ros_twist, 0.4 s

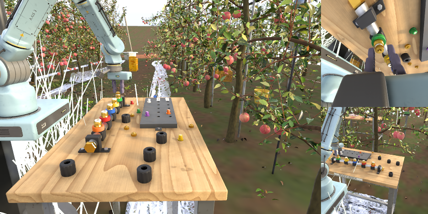R 441 137 945, 0 0 -100, 95 -30 0, 27. Camera 638 -800 1155, 1 95 -30, 100 -1 0

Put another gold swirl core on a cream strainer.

twist: {linear: {x: 0.055, y: -0.083, z: 0.041}, angular: {x: 0.00, y: 0.00, z: 0.20}}
gripper: {position: 0.031}
